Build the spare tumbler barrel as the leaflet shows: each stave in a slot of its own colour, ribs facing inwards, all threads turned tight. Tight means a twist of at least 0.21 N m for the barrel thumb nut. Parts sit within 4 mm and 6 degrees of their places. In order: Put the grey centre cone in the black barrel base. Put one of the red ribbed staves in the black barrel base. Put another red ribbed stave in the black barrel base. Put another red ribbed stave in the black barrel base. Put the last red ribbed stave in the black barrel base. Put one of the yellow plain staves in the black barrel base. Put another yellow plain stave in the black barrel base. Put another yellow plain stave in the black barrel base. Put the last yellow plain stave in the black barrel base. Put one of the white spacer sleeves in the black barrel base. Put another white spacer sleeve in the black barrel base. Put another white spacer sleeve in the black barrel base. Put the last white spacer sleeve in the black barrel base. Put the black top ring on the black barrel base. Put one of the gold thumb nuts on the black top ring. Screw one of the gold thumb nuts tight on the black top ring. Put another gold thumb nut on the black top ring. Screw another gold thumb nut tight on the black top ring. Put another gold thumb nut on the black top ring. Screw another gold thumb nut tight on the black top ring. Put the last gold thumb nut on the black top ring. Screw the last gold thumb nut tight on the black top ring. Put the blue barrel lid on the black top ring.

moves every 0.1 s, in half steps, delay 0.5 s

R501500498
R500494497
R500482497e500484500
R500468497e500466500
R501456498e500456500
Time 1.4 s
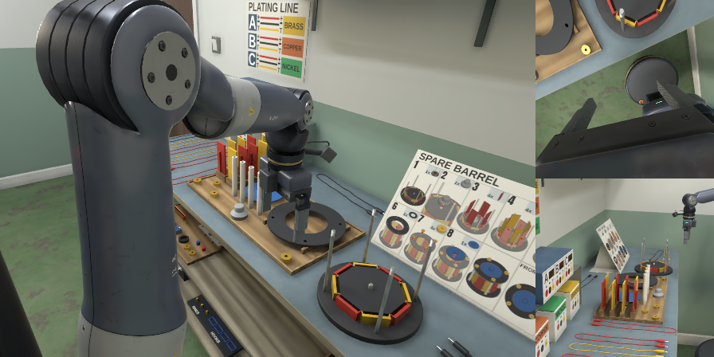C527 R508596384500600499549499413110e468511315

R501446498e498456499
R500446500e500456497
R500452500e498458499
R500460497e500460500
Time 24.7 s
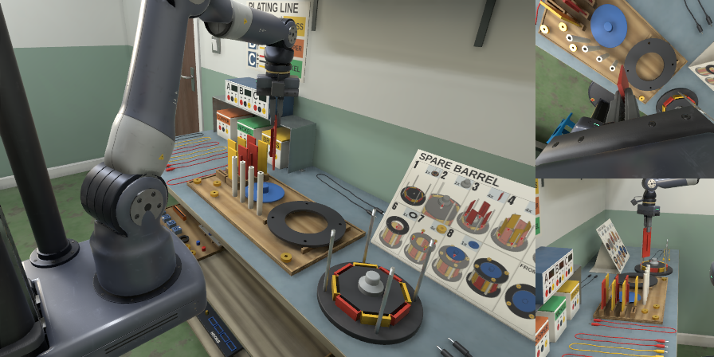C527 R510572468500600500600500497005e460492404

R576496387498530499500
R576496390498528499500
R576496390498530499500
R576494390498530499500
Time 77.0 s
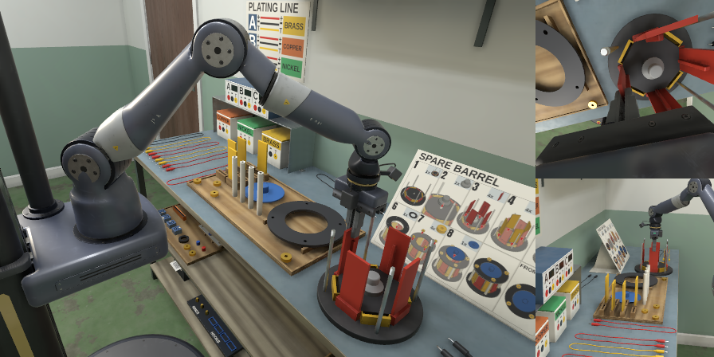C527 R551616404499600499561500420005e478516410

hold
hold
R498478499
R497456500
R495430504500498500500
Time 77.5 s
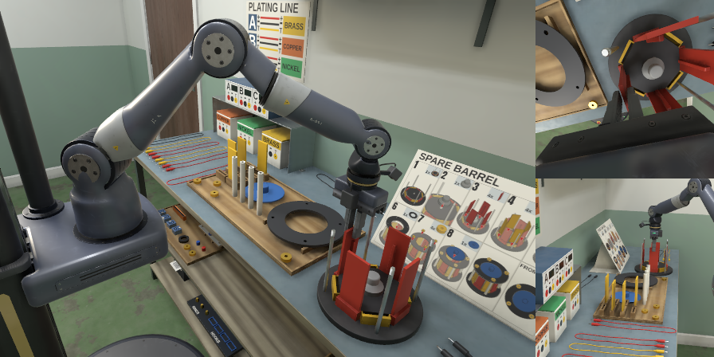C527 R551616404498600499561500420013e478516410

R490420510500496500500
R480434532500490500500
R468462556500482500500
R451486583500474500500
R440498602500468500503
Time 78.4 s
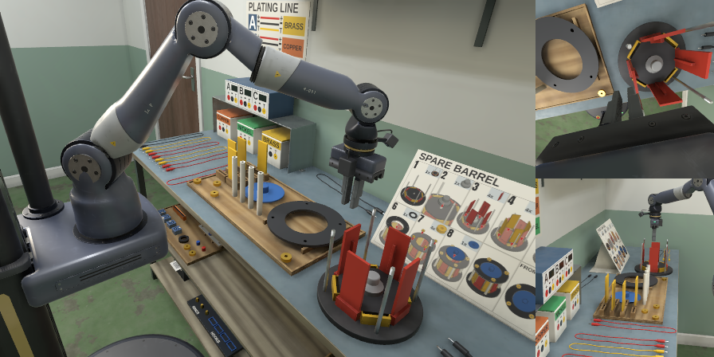C527 R547598411499600499567500425013e470507414

R434506610501464498500
R435504611501464498500
R434504613502464501500
R433504612502464501503
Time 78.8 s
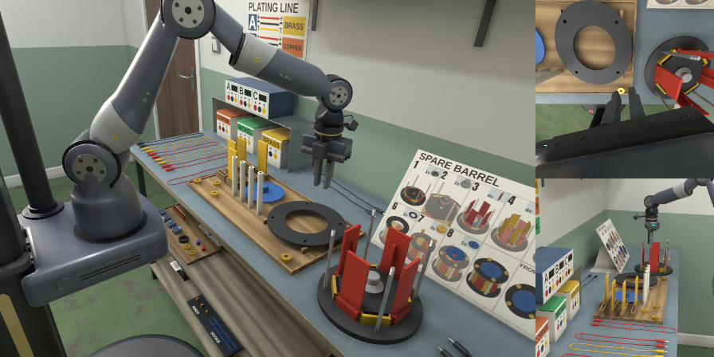C527 R534599434499600499583500445016e461501423

R434504613502466501500
R434504613502464501500
R434506613502464501500
R434506610503464500500
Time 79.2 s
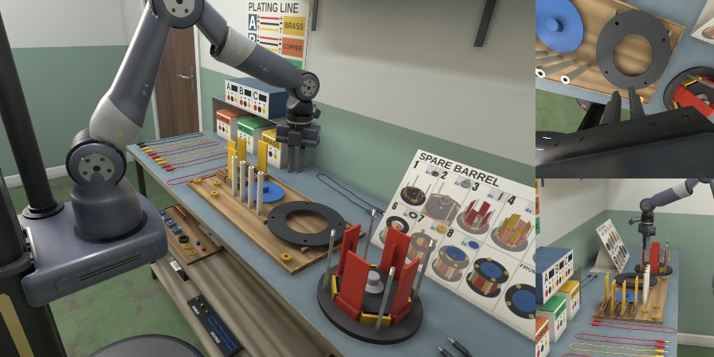C527 R520600459500600499595499469016e453497433

R434506610503464500500
R435504611502464501500
R435504611502466501500
R434506610502464501503
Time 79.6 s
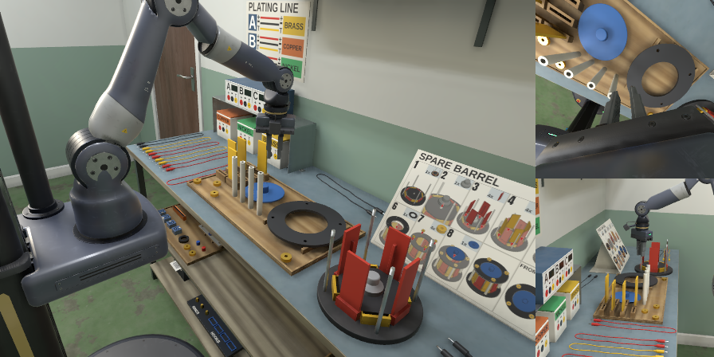C527 R506601483500600499600500496019e448497443

R435506608502464501500
R437506605502466501500
R445508594503470500500
R455512573503476500500
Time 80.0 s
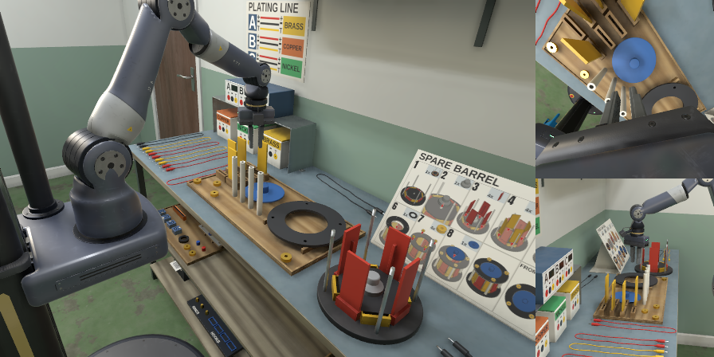C527 R492602508500600499597500523019e444500454

R470518550502484501500
R483520527502490501500
R493512510
hold
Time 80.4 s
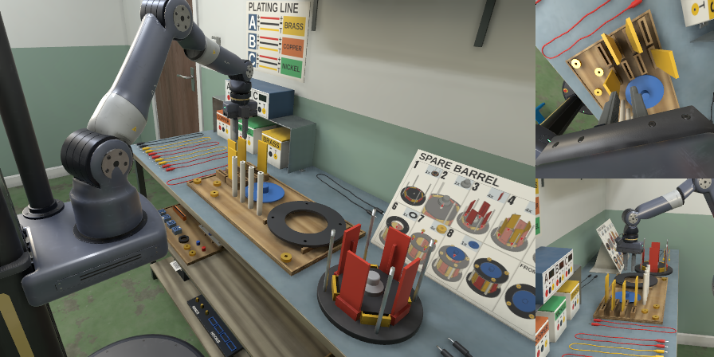C527 R478604532500600499588500548022e440507467

R500498497500500500500
hold
hold
hold
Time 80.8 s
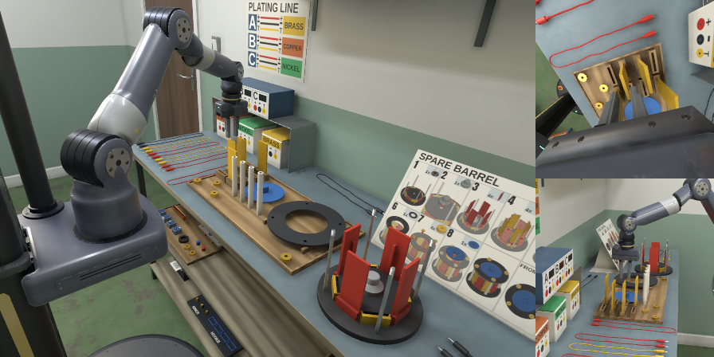C527 R471608544500600500581500559022e438513475

hold
R501498496
R502498494
hold
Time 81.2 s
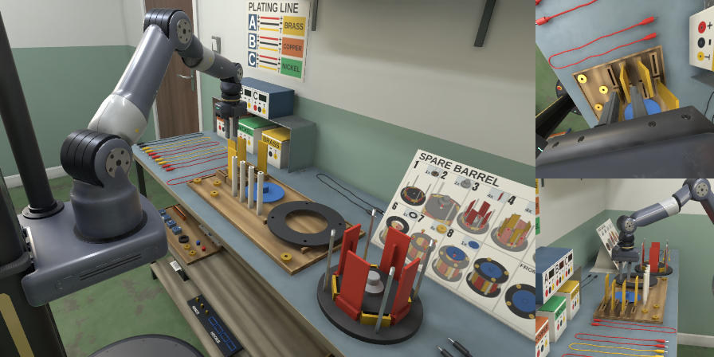C527 R471609545500600500580500560022e438513476

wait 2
R501516498
R501534498
R501540498
R500534497
R500518497
hold
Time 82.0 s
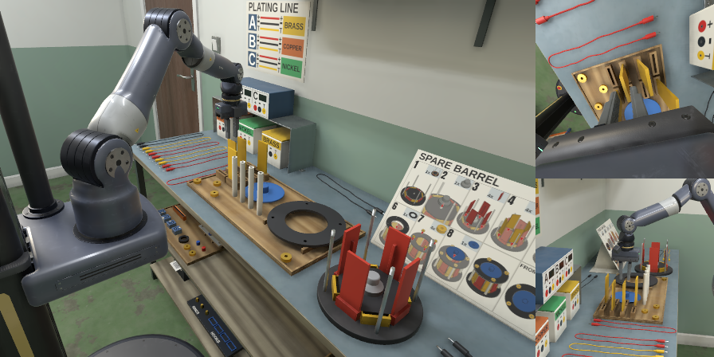C527 R471609544500600500580500560022e438513476

hold
R500498497500500500478
hold
hold
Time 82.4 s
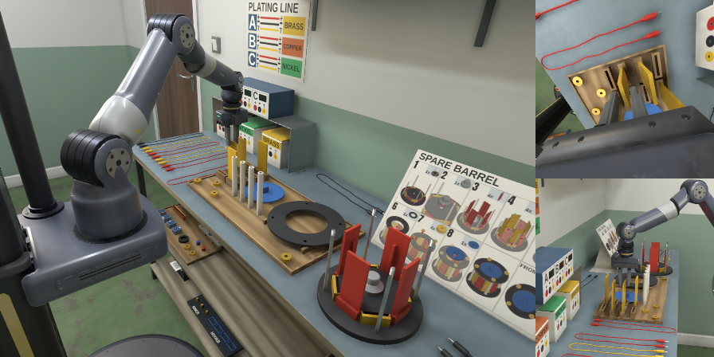C527 R471616545500600500580500560022e439516478

hold
hold
hold
hold
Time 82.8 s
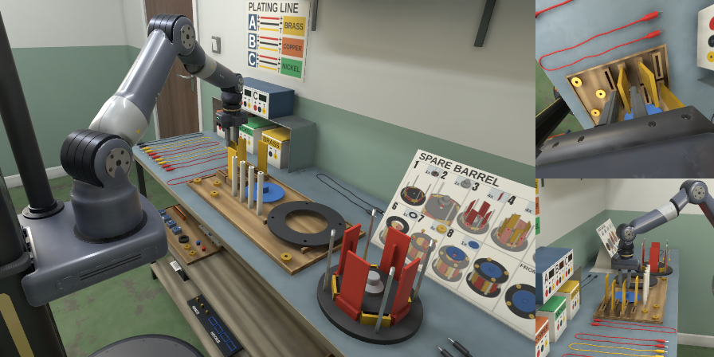C527 R471617545500600500580500560020e439517478

hold
R501478496
R501456496
R500436497
R500424497
R500400497
R500384497
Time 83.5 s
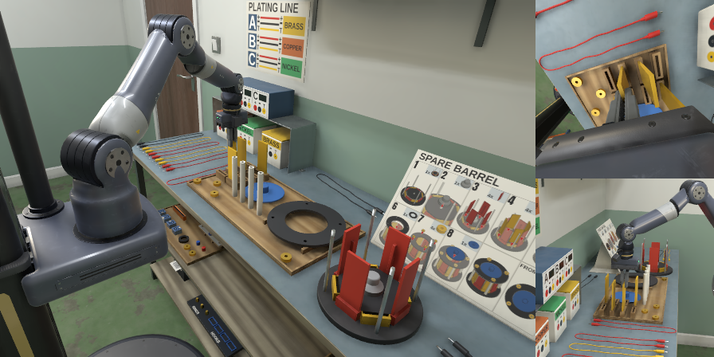C527 R471617545500600500580500560005e439517478

R502384494
R506400485
R519422457500506500500
R533442426500510500500
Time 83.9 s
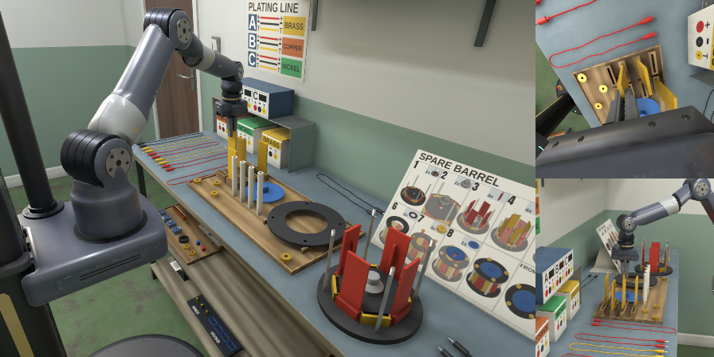C527 R471605545500600500580500560005e438512475

R548464399500514500500
R555482385500516500500
R557490379500518500500
R557492379498518499500
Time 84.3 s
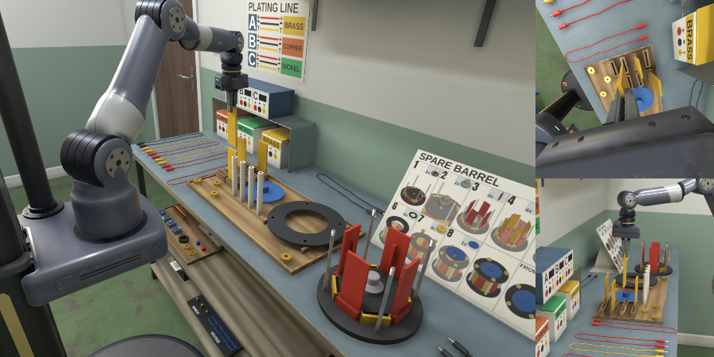C527 R472581543500600500580500560005e435506469

R558492377498518499500
R558492377498518499500
R558492377498518499500
R557494379500516500500
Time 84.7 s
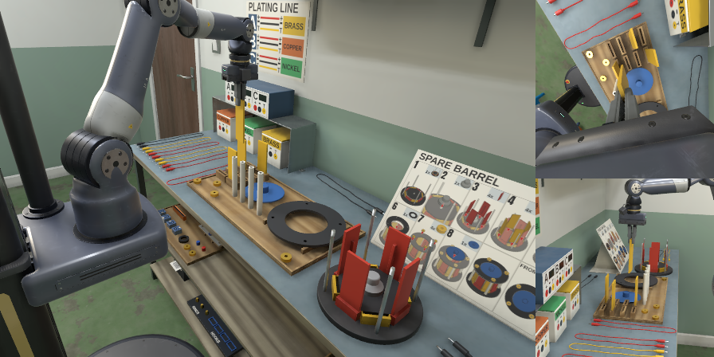C527 R481573524500600500586500551005e435497455

R557494379500516500500
R557492379497518500500
R559492380497518500500
R560492378498518499500
